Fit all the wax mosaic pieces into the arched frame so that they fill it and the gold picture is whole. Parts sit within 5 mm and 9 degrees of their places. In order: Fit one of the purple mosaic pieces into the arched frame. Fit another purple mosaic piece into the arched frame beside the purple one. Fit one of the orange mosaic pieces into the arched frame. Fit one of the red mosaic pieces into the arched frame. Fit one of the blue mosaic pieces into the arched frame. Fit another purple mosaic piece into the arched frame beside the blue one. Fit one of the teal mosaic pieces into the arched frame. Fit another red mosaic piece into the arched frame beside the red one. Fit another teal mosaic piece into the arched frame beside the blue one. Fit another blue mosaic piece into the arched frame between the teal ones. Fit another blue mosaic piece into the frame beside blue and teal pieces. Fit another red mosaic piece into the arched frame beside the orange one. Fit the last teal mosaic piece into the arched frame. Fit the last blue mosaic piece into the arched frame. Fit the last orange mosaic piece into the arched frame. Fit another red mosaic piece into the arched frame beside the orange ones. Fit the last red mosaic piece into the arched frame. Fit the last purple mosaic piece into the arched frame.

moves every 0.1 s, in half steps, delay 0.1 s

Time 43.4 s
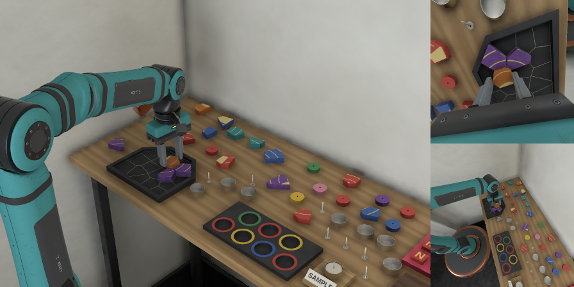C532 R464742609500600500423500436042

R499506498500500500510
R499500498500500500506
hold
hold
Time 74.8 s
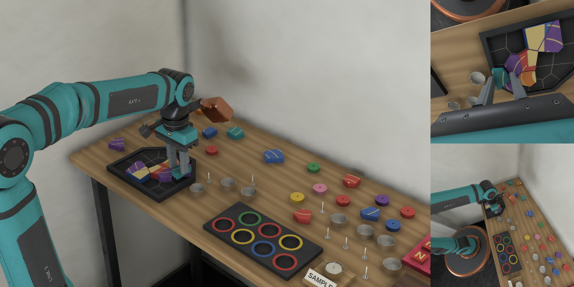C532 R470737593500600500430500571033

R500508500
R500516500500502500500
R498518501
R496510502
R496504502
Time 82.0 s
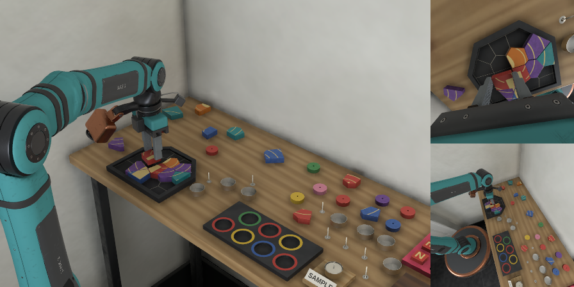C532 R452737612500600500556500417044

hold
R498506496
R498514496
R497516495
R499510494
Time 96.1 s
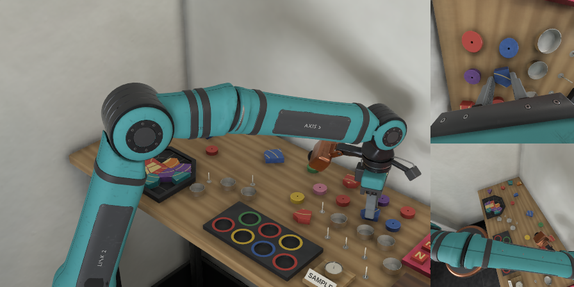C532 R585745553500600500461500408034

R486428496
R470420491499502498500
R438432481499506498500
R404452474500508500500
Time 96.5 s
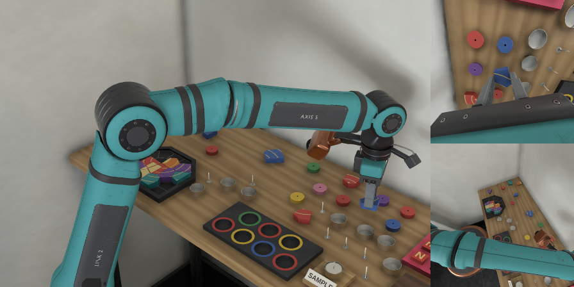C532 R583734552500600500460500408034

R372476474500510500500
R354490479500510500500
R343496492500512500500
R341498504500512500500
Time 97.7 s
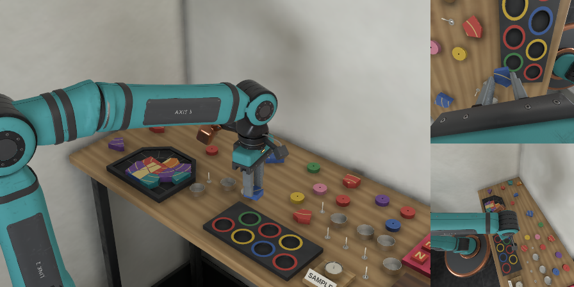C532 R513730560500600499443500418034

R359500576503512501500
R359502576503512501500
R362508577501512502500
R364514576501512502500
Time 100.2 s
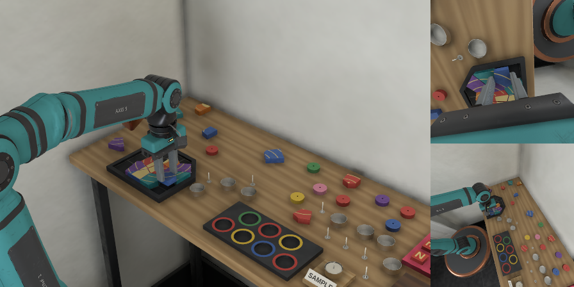C532 R463738587500600500431500428034

R498506508
hold
R498504501
R499508498
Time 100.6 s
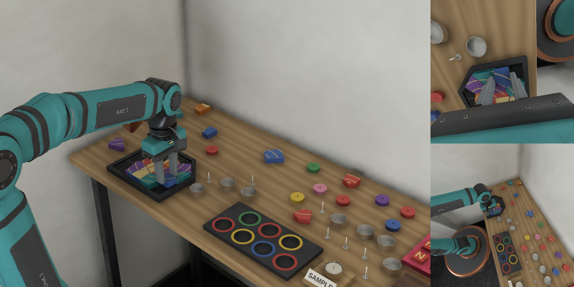C532 R463740588500600500431500428034

hold
R499504498500500500510
R499500498500500500506
hold
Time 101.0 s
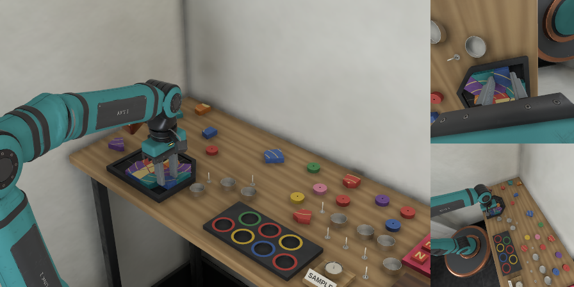C532 R463742588500600500431500428034

hold
hold
hold
R499480498
R500466500500498500500
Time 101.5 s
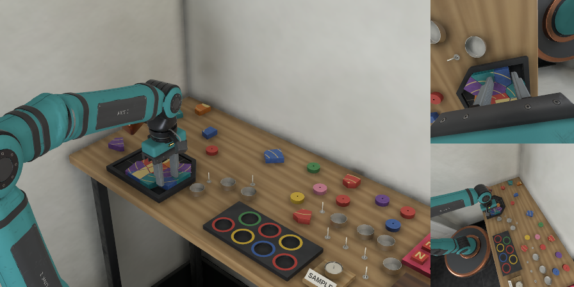C532 R463742588500600500431500428040

R504464512500492500497
R512478526500482500500
R525492559500460500500
R540498590500438500500
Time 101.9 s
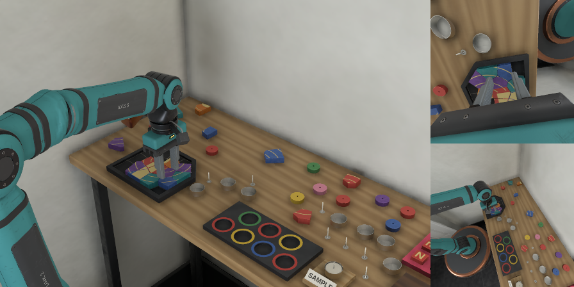C532 R464737591500600500435500424040

R551500620500416500500
R558500637500406500500
R563500646500400500500
R564498647502400499500
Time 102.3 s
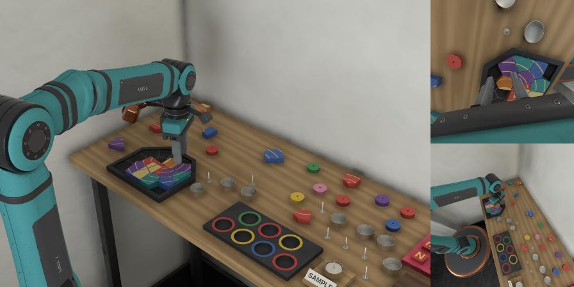C532 R472737610500600500476500403037

R564498647502398499500
R563498646502400499500
R559498639500404500500
R554498625500412500500
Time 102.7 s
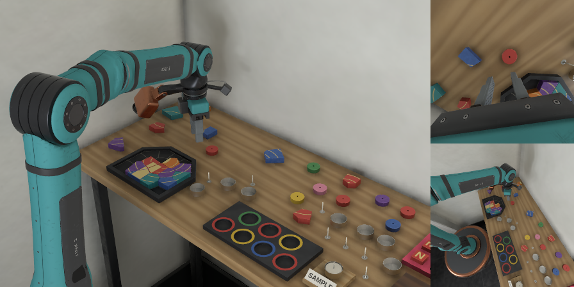C532 R483737635500600500534500406037

R542500595500434500500
R527500563502456499500
R514500531502478499500
hold
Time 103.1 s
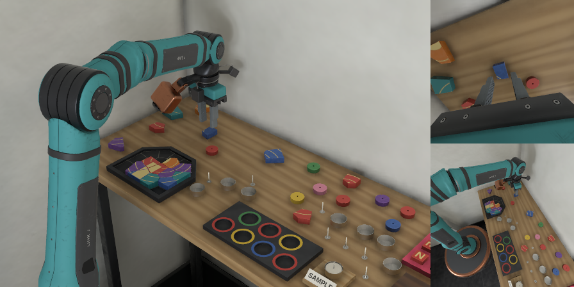C532 R489738651500600500566500425037

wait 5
R498496496
hold
hold
R500512496500496500497
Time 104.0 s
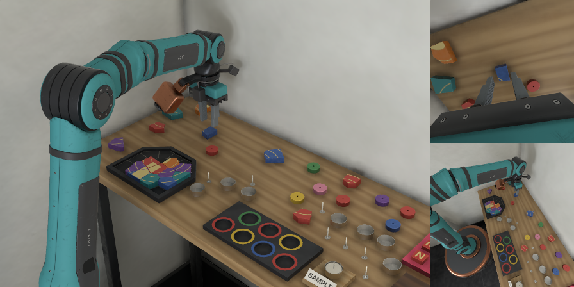C532 R490738651500600500568500426037

R499526494
R499534494500496500500
R498530496
R498520496
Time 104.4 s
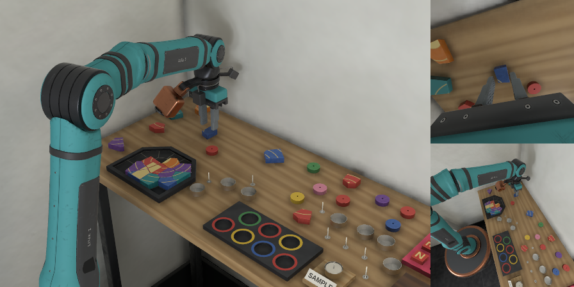C532 R490741651500600500569500428034

R499514498
hold
hold
hold
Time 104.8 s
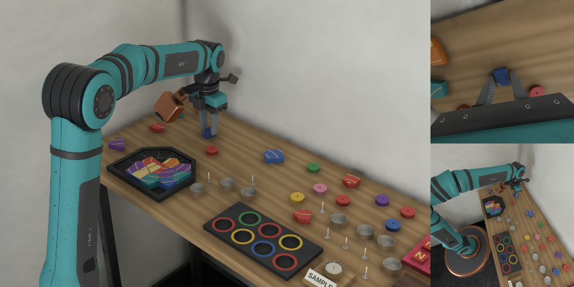C532 R489744651500600500569500428034

R501498497500500500483
hold
hold
hold
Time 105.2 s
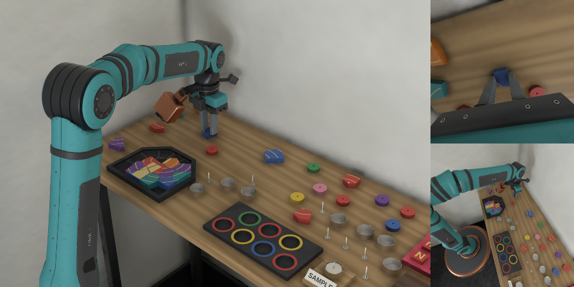C532 R490745651500600500569500428027

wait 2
R499476498
R498456496
R493438488502506499500
R487436473502516499500
R474454444500534500500
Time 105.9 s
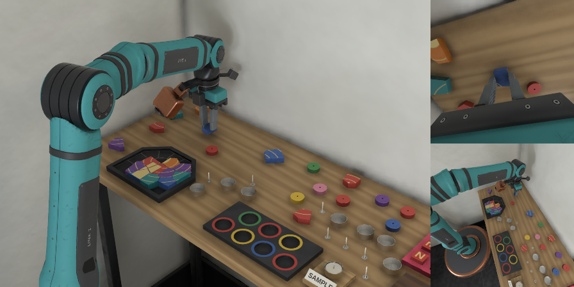C532 R489740651500600500569500427027

R461474414500552500500
R447492385500570500500
R439496371500580500500
R436496364501586502500
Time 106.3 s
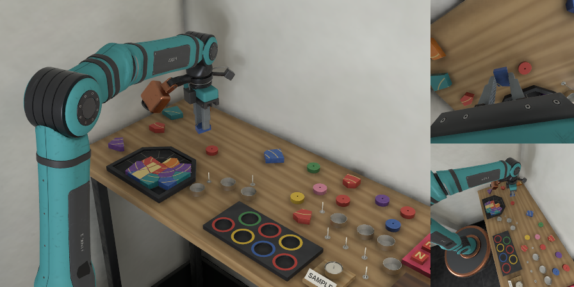C532 R484734639500600500548500412027

R435498363501588502500
R435498363501588502500
R434500361498588501500
R435504363498588501500
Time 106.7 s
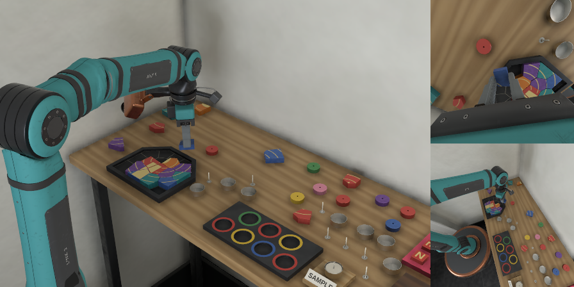C532 R473734617500600501500501400027

R435510363498586501500
R438512370500582500500
R443510383500574500500
R458508409500558500500
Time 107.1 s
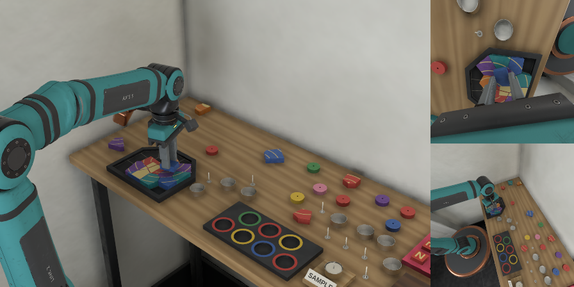C532 R463736594500600500452500412027

R472508440500538500500
R486506469500520500500
R493502488
hold
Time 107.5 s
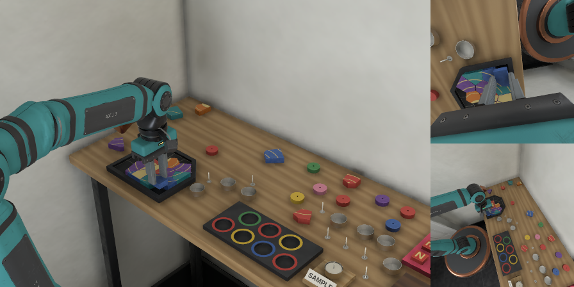C532 R457737582500600500430500429027

hold
R497500499
R497502499
R497508499
R497514499
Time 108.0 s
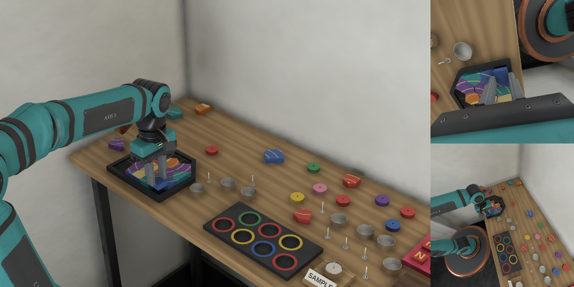C532 R457738582500600500429500429027

R498514501
R499508503
R500502504
R501502502
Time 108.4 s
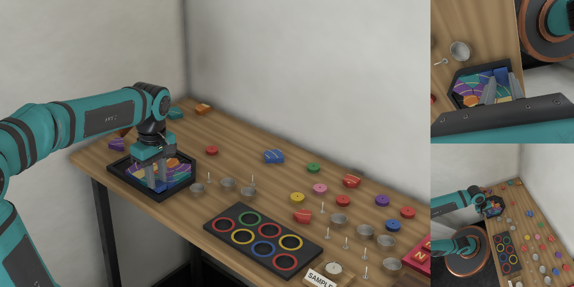C532 R457740582500600500429500429027

R500504500
R499508498
hold
R500504500500500500510
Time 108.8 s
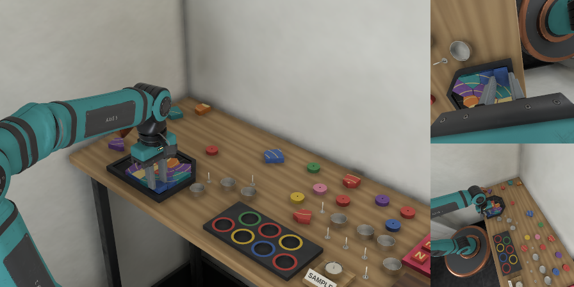C532 R457741582500600500429500429027

R500500500500500500506
hold
hold
hold
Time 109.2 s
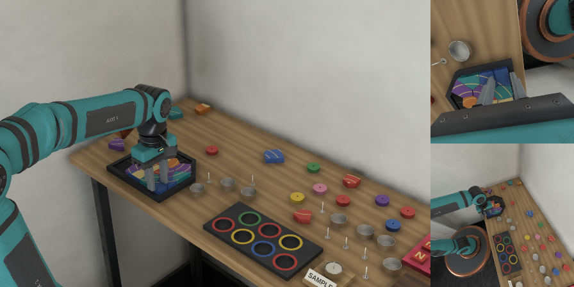C532 R457742583500600500429500429033

hold
R499480498
R498466501500500500520
R499464510500506500500
R497480524500518500500
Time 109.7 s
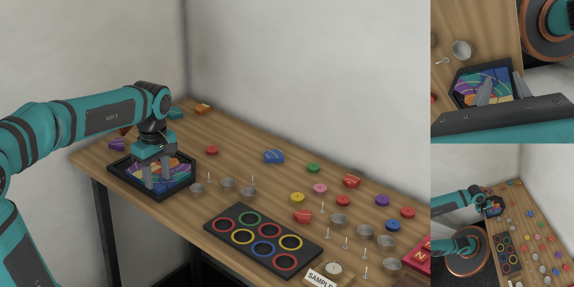C532 R457738583500600500429500429053

R496494559500540500500
R493498592500560500500
R491498623500578500500
R491500639502590499500
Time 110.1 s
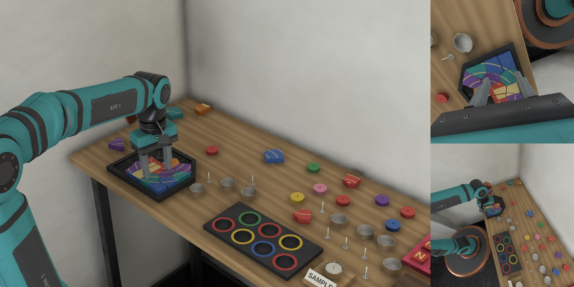C532 R456737593500600500415500448053

R490500646502596499500
R491500651502598499500
R491498651503596501500
R491498651503596501500
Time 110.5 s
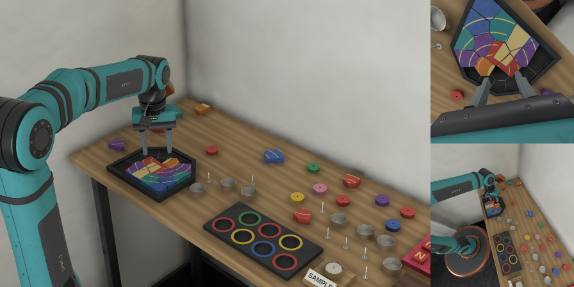C532 R455737617500600499400500500053

R491498651503596501500
R490498649502598499500
R490498642500592500500
R492498627500584500500
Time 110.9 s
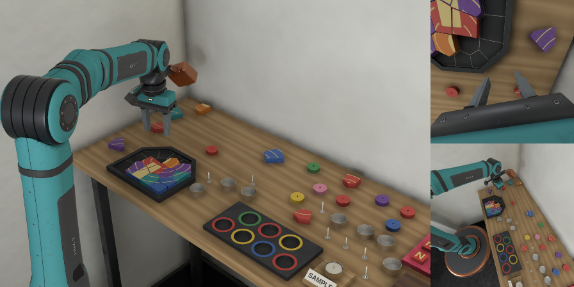C532 R453737643500600500415500553053

R495498596500564500500
R496500564502544499500
R498500530
hold
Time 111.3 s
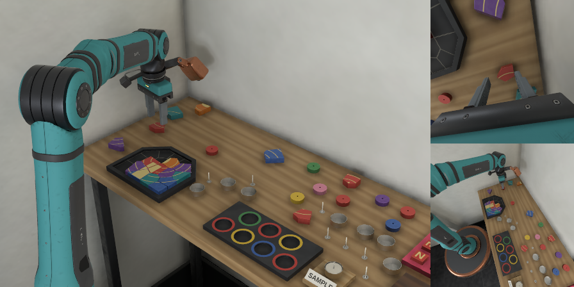C532 R452738659500600500439500580053

hold
hold
R501498497499504503493
R503498496497512506500
R502498495491526514500
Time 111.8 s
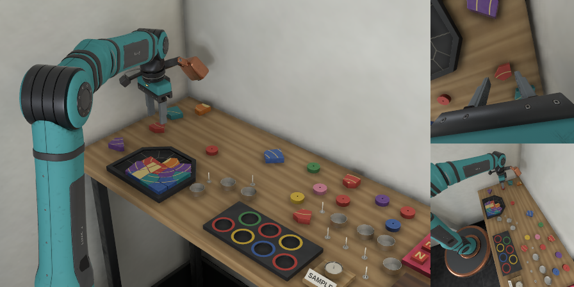C532 R452738660500600500441500581052

R503498494489542522500
R499500494487556527500
R496502497490566528500
R490502503493570524500
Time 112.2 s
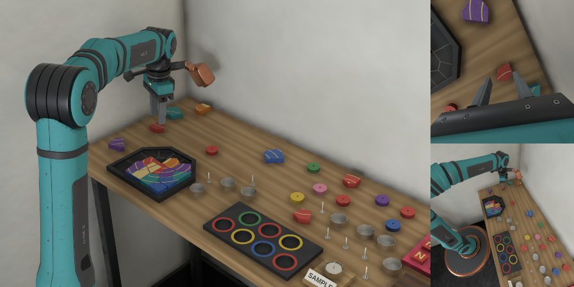C532 R452738659489599496459499591046

R488500507496568518500
R486498508499554510500
R488500507498536505500
R492506502499518503500
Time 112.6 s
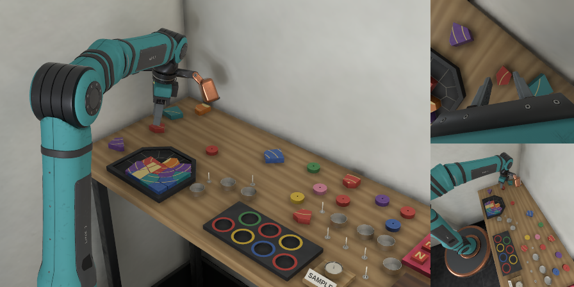C532 R451739660477597499496500600046

R498516501
R501522497
R501524497502500499500
R501518497
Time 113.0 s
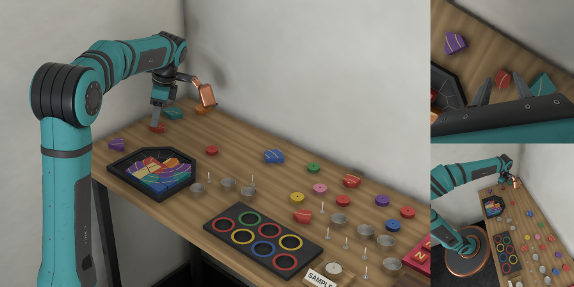C532 R450741661476597501504500600046

R499512498
R499506498
R499502498500500500479
hold
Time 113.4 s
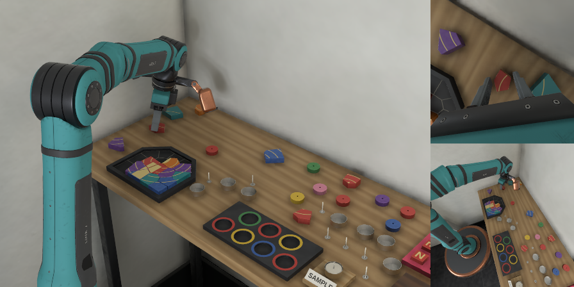C532 R450744661476597501504500600046

hold
hold
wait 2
R501476497
R500456496500498500500
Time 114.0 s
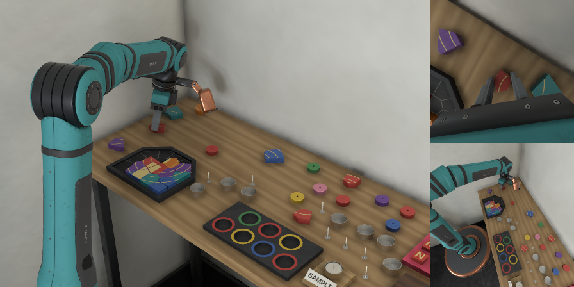C532 R450744661476597501504500600036

R502436492500492500500
R507432483500482500500
R514450467500460500500
R523472451500438500500
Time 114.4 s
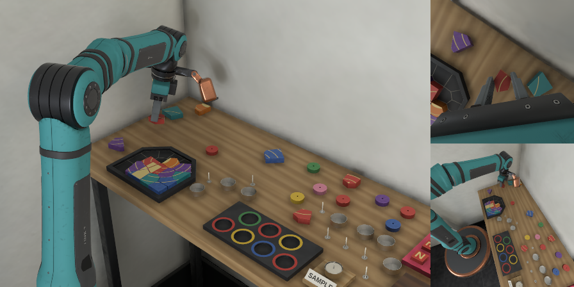C532 R450735660476597500498500600036

R529490436500418500500
R534496429500406500500
R536498424500400500500
R537496421500398500500
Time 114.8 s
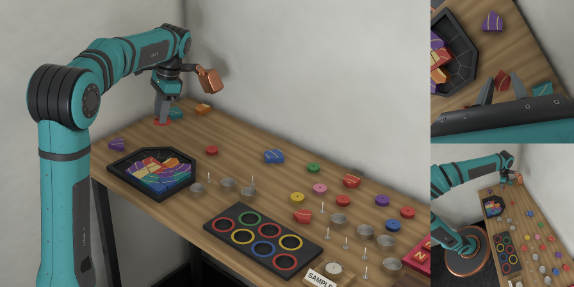C532 R455733650478597489454500589036

R537498421500398500500
R537496421499400498500
R535498422499400498500
R535496422499398498500
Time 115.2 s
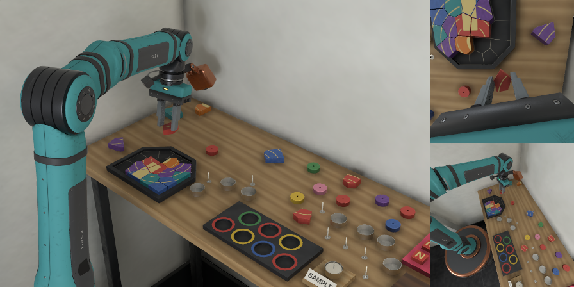C532 R461733637488597479412500548036

R535496422500398500500
R537498421500398500500
R537498421500398500500
R536498424500400500500
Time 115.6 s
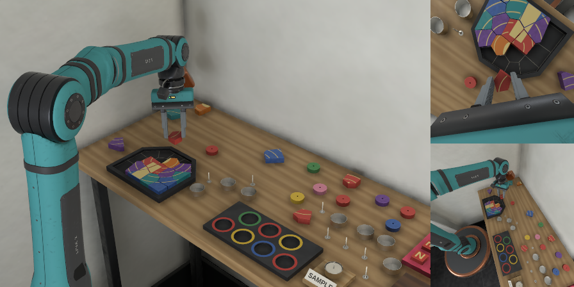C532 R467733625502597476400500492036

R533496427500404500500
R530500434500414500500
R524512448499434498500
R518524465499456498500
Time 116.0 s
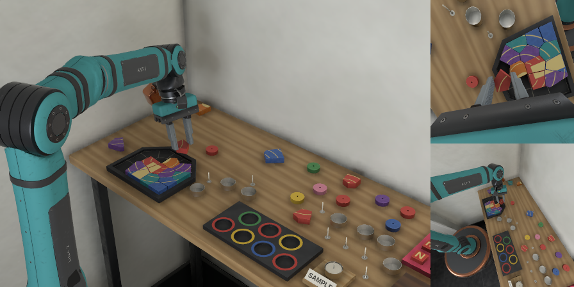C532 R473733613514597481419500441036

R508524482499476498500
R502514492500490500500
hold
hold
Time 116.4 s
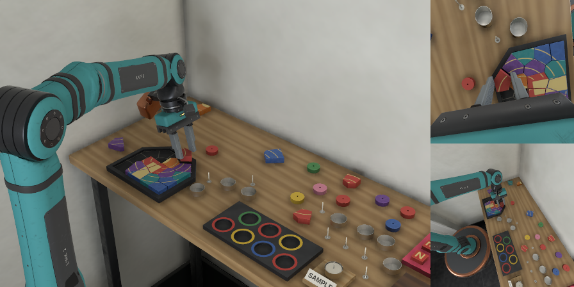C532 R474737610517597483429500430036

hold
R499506498
R499516498
R498518496
R495512496
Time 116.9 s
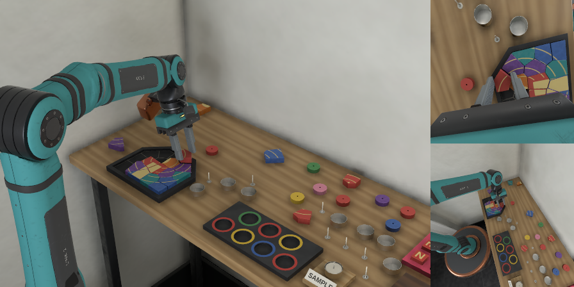C532 R474739610517597483429500430036

hold
R496500497
R499502498
R499504498
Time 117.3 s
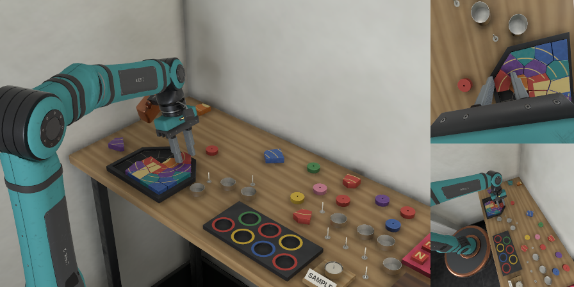C532 R474740610517597483429500430036

R499504498
R499502498500500500510
R499500498500500500505
hold
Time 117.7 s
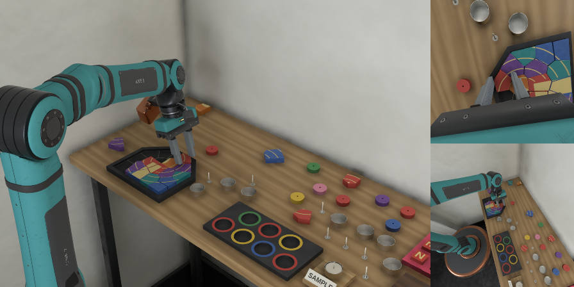C532 R474741610517597483429500430046

hold
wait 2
R501480497
R500466500500500500460
R498464508503494501500
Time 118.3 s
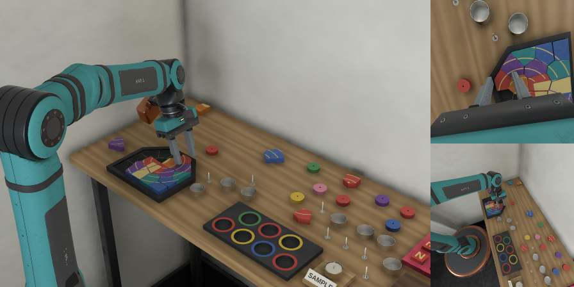C532 R474740610517597483429500430041

R494478522507484501500
R489492551514464501500
R485498581520446503500
R480500611525428505500
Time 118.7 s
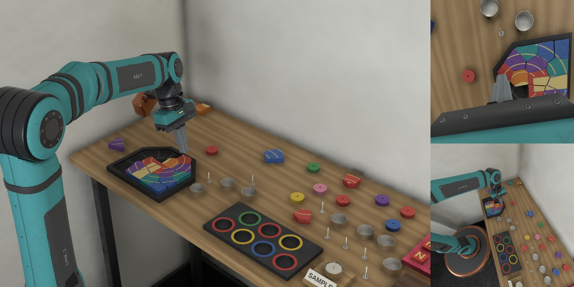C532 R473736615518598489437503422000

R476500627526418506500
R474498637525412509500
R472498642522408511500
R474498646518406513500
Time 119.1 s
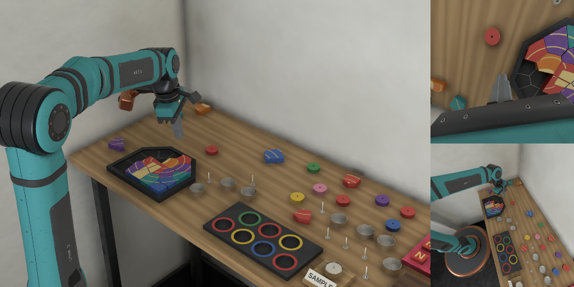C532 R469737635514598510478513403000

R474498649515406515500
R474498649510404515500
R474498649507406512500
R472498642505410509500
